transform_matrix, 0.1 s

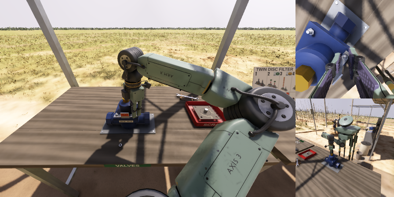R 596 58 135, 3 3 -100, -80 -59 -5, 17. Base. Camera 244 -1 464, 81 -1 -58, -1 -100 0
matrix: 0.595 -0.803 0.034 0.596 -0.803 -0.595 0.033 0.058 -0.006 -0.047 -0.999 0.135; gripper: 0.017
base: 0.000 0.000 0.000

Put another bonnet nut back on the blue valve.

matrix: 0.599 -0.800 0.034 0.596 -0.800 -0.598 0.033 0.058 -0.007 -0.047 -0.999 0.140; gripper: 0.026
